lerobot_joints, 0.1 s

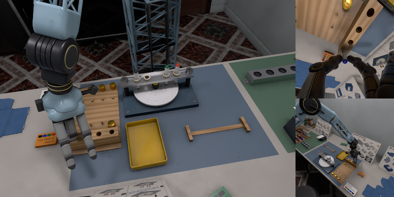R joints 38 50 -5 92 -9 25 -47, 625 -552 102, 8 -25 -96, 97 25 2, 12, tips 0 -18 177, 30 124 157, 0 17 179, -30 125 157. Torso joints 603. Base. Camera 1010 -391 620, -62 18 -77, 34 94 -6
{"j1.pos": 38.2, "j2.pos": 49.9, "j3.pos": -5.1, "j4.pos": 92.4, "j5.pos": -9.3, "j6.pos": 25.0, "j7.pos": -47.4, "grip.pos": 8, "thumb_x.pos": 0.0, "thumb_y.pos": -18.2, "thumb_z.pos": 176.8, "index_x.pos": 30.3, "index_y.pos": 124.5, "index_z.pos": 157.1, "middle_x.pos": 0.0, "middle_y.pos": 16.6, "middle_z.pos": 179.4, "ring_x.pos": -30.3, "ring_y.pos": 124.9, "ring_z.pos": 156.6, "t1.pos": 602.9, "forward.pos": 0.0, "left.pos": 0.0, "turn_left.pos": 0.0}

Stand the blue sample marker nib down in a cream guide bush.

{"j1.pos": 38.1, "j2.pos": 48.8, "j3.pos": -5.0, "j4.pos": 92.8, "j5.pos": -9.3, "j6.pos": 25.7, "j7.pos": -47.4, "grip.pos": 0, "thumb_x.pos": 0.0, "thumb_y.pos": -11.2, "thumb_z.pos": 172.8, "index_x.pos": 30.3, "index_y.pos": 117.5, "index_z.pos": 163.1, "middle_x.pos": 0.0, "middle_y.pos": 3.6, "middle_z.pos": 173.4, "ring_x.pos": -30.3, "ring_y.pos": 117.9, "ring_z.pos": 162.6, "t1.pos": 603.0, "forward.pos": 0.0, "left.pos": 0.0, "turn_left.pos": 0.0}
